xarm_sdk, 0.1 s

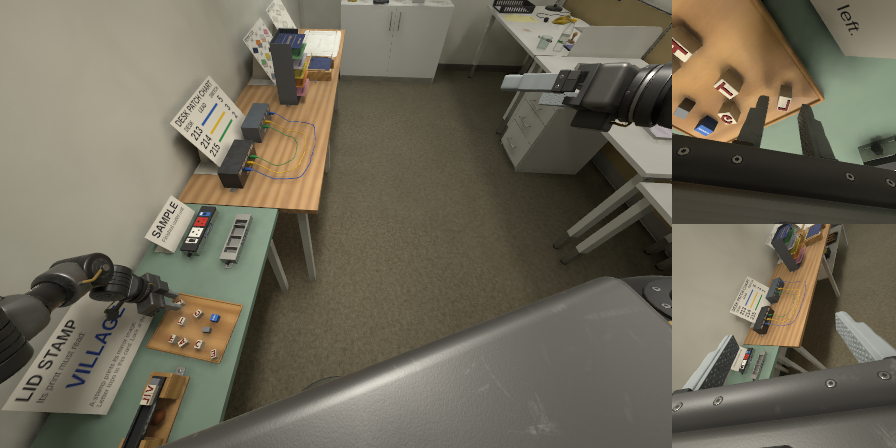R 419 -453 639, 91 18 -36, 4 -93 -37, 110. L 561 366 44, 6 -25 -97, 98 21 1, 34. Camera 121 -24 844, 57 -19 -80, -32 -95 0
right.set_servo_cartesian([419.3, -453.5, 639.5, -134.8, -59.0, -38.2])
right.set_gripper_position(850)
left.set_servo_cartesian([561.1, 365.9, 43.9, 179.5, 14.8, 102.1])
left.set_gripper_position(264)

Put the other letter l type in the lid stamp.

right.set_servo_cartesian([419.1, -453.4, 639.5, -134.8, -59.0, -38.3])
left.set_servo_cartesian([560.4, 365.7, 53.8, 177.3, 12.5, 90.6])
